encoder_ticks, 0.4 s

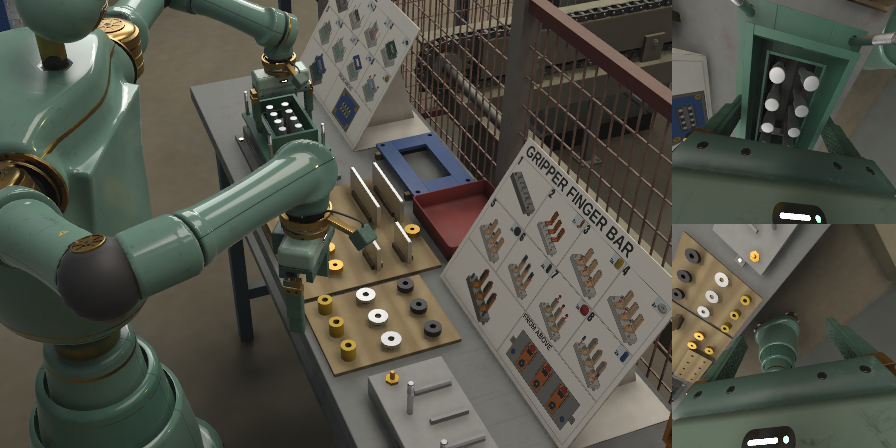R joints 121 49 -105 104 -109 109 -152, 472 -245 220, 0 -1 -100, -17 -99 1, 110. L joints 96 95 -98 124 115 -98 -6, 334 441 88, 1 0 -100, -91 -41 -1, 98. Torso joints 330. Base. Camera 606 -1144 1041, -8 79 -61, 100 9 -2
3422,2603,851,3231,803,3285,319,110,3136,3125,938,3456,3352,934,1976,98,330,0,0,2048

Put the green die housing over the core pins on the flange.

3422,2604,851,3231,803,3285,318,110,3105,3115,914,3446,3297,998,1953,88,330,0,0,2048
